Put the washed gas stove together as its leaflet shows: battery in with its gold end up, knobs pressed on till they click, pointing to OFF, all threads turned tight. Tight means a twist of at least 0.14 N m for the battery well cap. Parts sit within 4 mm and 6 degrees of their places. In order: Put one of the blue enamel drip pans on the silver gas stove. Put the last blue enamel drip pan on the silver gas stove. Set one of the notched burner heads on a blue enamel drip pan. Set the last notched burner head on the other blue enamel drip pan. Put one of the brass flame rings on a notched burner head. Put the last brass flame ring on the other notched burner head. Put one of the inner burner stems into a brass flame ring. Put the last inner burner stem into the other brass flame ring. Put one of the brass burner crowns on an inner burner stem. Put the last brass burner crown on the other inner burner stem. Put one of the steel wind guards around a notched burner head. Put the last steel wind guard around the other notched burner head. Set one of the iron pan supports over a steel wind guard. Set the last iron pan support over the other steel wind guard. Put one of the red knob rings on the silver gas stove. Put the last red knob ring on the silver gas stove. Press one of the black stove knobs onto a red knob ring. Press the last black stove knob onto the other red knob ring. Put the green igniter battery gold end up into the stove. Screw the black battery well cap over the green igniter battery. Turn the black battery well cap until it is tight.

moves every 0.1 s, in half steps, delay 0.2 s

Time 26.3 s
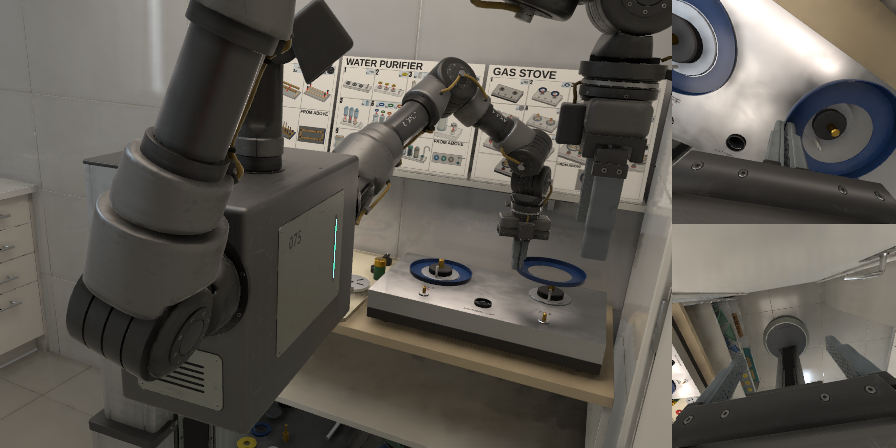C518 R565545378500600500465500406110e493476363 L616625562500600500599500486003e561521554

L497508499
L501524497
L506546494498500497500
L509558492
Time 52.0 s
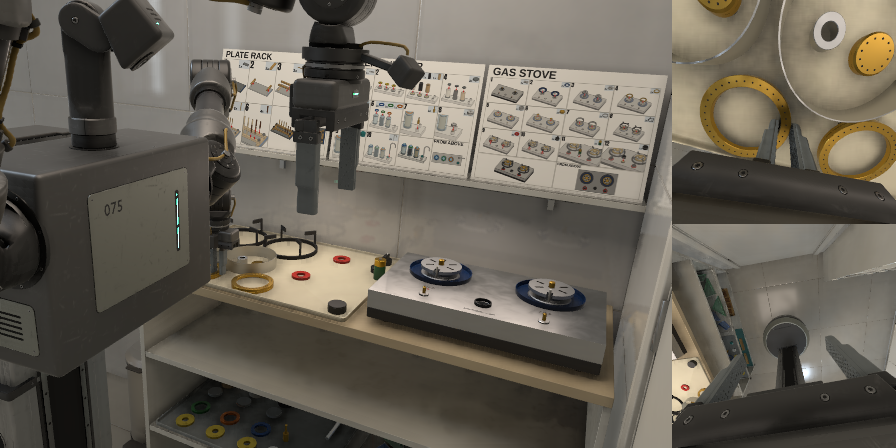C518 R502545402500600500465500406110e429476387 L427659613501600500595500469014e427527600

hold
L499496498
L500482500
L502464499
L511438496501502502500
L526418489501506502500
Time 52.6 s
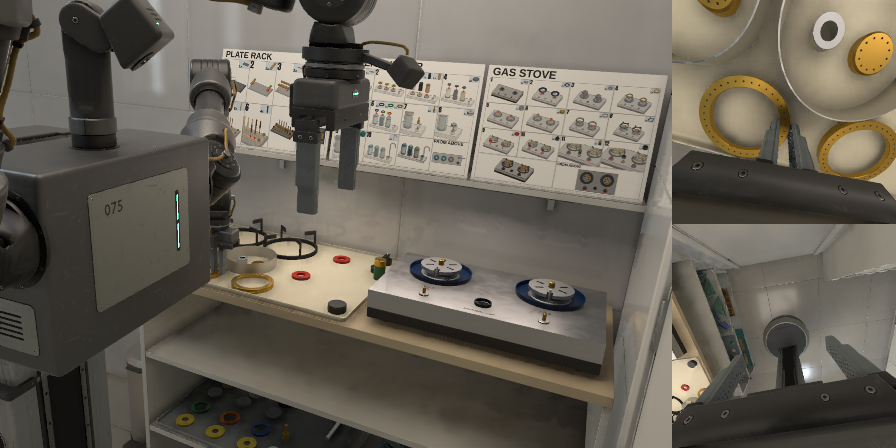C518 R502545402500600500465500406110e429476387 L427658613501600500595499469014e426526599

L557426482500512500500
L583448476500518500500
L608468471500522500500
L615476471500522500500
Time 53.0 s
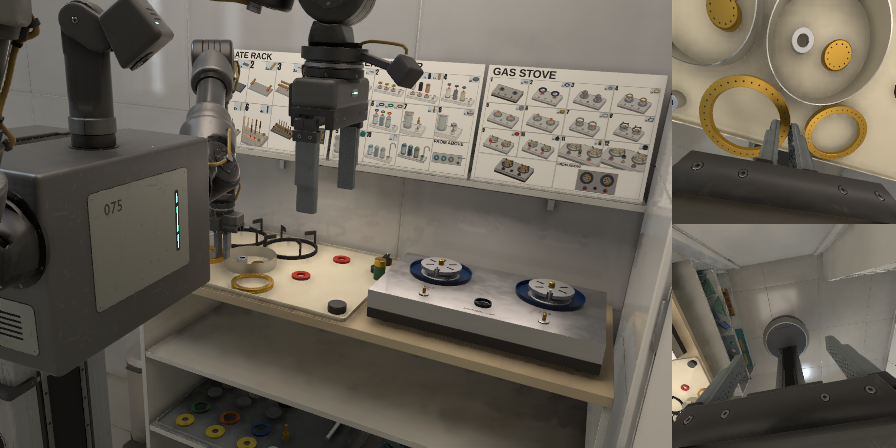C518 R502545402500600500465500406110e429476387 L432645612500600501594500466014e430514594

L616478468500522500500
L615478467500524500500
L615476467500524500500
L618476467500524500500
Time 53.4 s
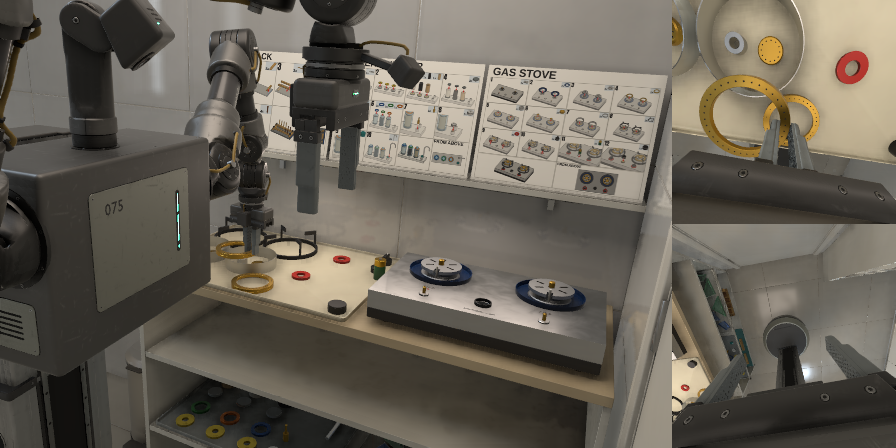C518 R502545402500600500465500406110e429476387 L456639606500600500587500450014e446508590

L619478469500522500500
L619478469500524500500
L619478469500524500500
L615476467500524500500
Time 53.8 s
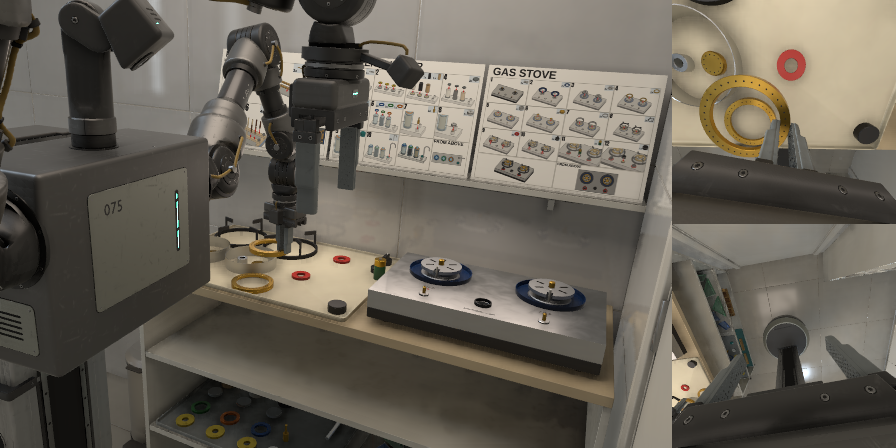C518 R502545402500600500465500406110e429476387 L476635600500600500579500439014e456507588

L615476467502522499500
L619476466502524499500
L618478467500524500500
L616478468500524500500
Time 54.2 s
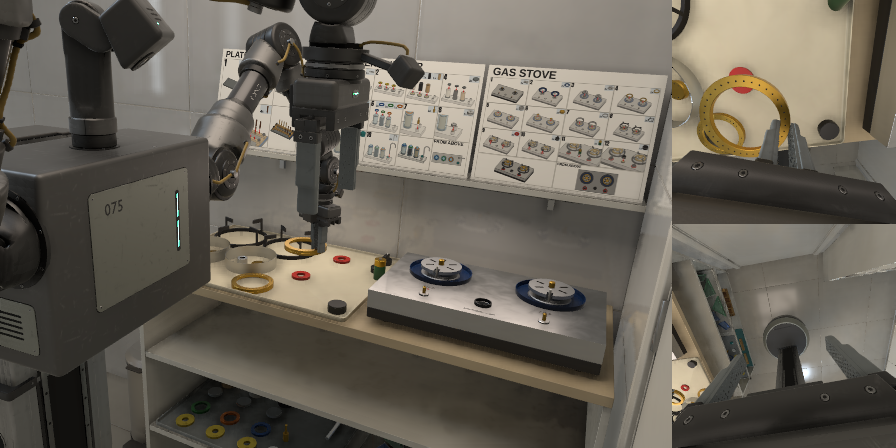C518 R502545402500600500465500406110e429476387 L499631595500600500568500427014e467507585

L616476468500522500500
L618476467502522499500
L616476468502522499500e575510458
L616476468501524497500e578512451
